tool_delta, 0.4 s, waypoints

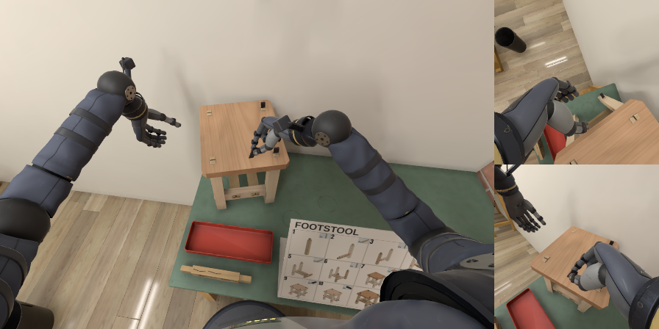R 23 475 405, -50 87 -8, -31 -9 95, 0, tips 15 38 124, 17 54 125, 6 45 63, -10 42 56, -22 42 51. L -239 509 509, 63 72 30, 76 -64 -7, 58, tips 15 -10 124, 21 -84 125, 4 -83 125, -12 -84 122, -28 -86 110. Base. Head -14 54. Camera 842, 0 80 59, 100 0 0

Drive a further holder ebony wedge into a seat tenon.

R585549550497480520500t502508498i501492497m500500500r500500500l500500500 L500500500500500500499t500500500i500500500m500501500r500500500 B500500500
